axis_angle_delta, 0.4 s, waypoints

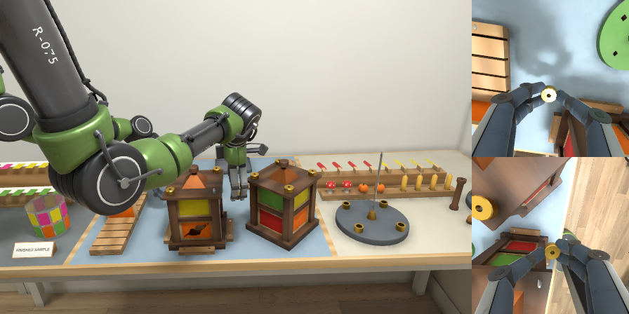R 525 -146 177, -6 -5 -100, -60 -80 8, 14, tips 0 -15 143, 12 16 146, -12 15 146. L 527 163 62, -4 2 -100, 68 -73 -4, 14, tips 0 16 145, 12 -16 146, -12 -15 146. Base. Camera -35 -636 624, 69 59 -42, 64 -77 -4

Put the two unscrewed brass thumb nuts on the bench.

right position: 1.0 -1.9 -10.7; rotation: -0.03 0.00 -1.00 23.9; gripper: 0.0; thumb: 0.0 2.4 -1.3; index: 0.0 -2.4 -1.1; middle: 0.0 -2.2 -1.0
left position: 0.0 0.1 -4.3; rotation: 0.04 0.13 -0.99 0.4; gripper: 0.0; thumb: 0.0 -2.0 -0.9; index: 0.0 1.8 -0.8; middle: 0.0 1.7 -0.7
base: 0.0 0.0 0.0
